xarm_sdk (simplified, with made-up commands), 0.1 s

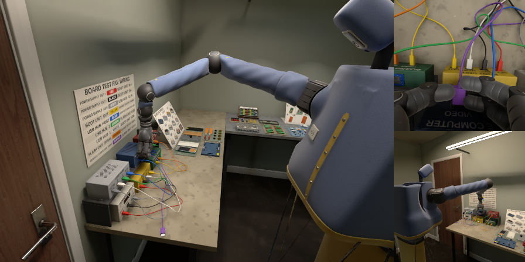R 845 -379 155, 1 0 -100, 9 100 1, 9, tips 0 -18 159, 15 10 160, -15 17 161. Base. Camera 531 623 739, 4 -92 -38, -100 -6 5
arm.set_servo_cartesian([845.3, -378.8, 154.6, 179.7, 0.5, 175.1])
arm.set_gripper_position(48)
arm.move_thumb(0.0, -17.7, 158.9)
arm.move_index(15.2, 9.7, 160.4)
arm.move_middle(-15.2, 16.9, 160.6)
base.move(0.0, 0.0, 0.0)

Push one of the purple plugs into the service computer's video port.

arm.set_servo_cartesian([852.3, -379.1, 156.0, 180.0, 1.1, 175.0])
arm.set_gripper_position(0)
arm.move_thumb(0.0, 0.3, 147.9)
arm.move_index(15.2, -5.3, 151.4)
arm.move_middle(-15.2, 0.9, 152.6)
base.move(0.1, 0.0, 0.0)
